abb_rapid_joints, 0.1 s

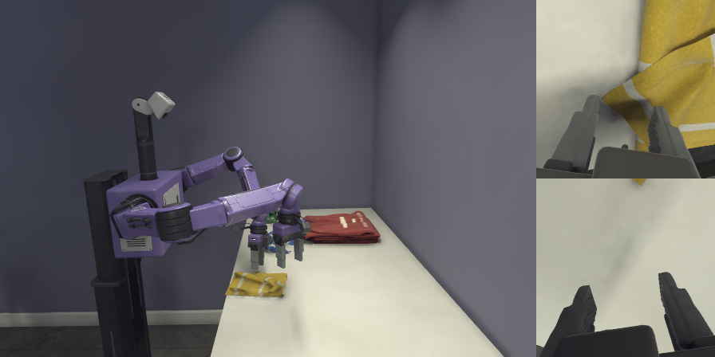R joints 107 49 79 86 -42 -113 -57, 561 -273 983, 0 0 -100, 77 64 0, 61. L joints 113 15 54 101 -47 -60 66, 442 -2 841, -6 -16 -99, -31 -94 17, 48. Torso joints 701. Base. Camera 528 -1280 1456, -2 98 -21, 100 2 -3
T_ROB_R: MoveAbsJ [106.9,49.1,78.7,86.2,-42.3,-112.9,-56.7], vmax, fine, tool0;
T_ROB_R: g_MoveTo 60.7;
T_ROB_L: MoveAbsJ [113.2,15.3,53.8,100.6,-46.7,-59.6,65.6], vmax, fine, tool0;
T_ROB_L: g_MoveTo 47.5;
Set_torso [701.2];
Set_base [0.0,0.0,0.0];

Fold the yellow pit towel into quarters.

T_ROB_L: MoveAbsJ [111.7,14.5,52.6,100.1,-48.4,-57.6,65.3], vmax, fine, tool0;
Set_base [0.1,0.0,0.0];
